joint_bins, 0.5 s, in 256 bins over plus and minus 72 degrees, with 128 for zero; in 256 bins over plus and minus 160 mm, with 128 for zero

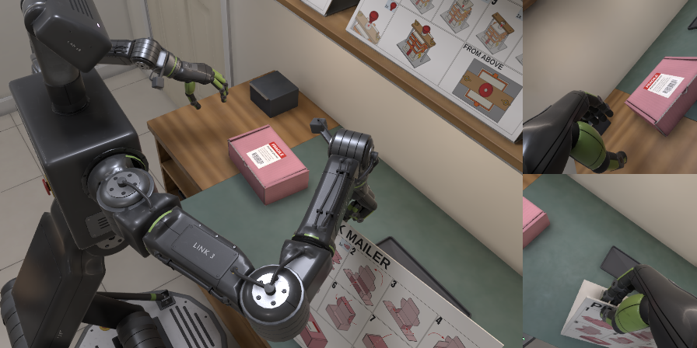R joints 96 74 -83 109 93 -89 37, 400 -332 1054, -44 8 -90, 90 2 -44, 0, tips 14 37 124, 23 51 125, 5 53 124, -10 43 56, -22 42 51. L joints 4 70 -13 139 42 -55 36, 404 236 970, 24 -9 -97, -90 36 -26, 59, tips 15 -10 124, 21 -84 126, 4 -83 126, -13 -84 122, -27 -86 109. Torso joints 442. Base. Camera -70 -857 1893, 35 60 -72, 86 -51 -1

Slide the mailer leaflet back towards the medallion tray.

128 128 128 128 128 128 128 116 129 112 128 129 147 129 130 147 129 128 126 134 128 127 133 128 128 128 128 128 128 128 155 128 128 128 128 128 128 128 128 128 128 128 128 128 128 128 128 128 128 128
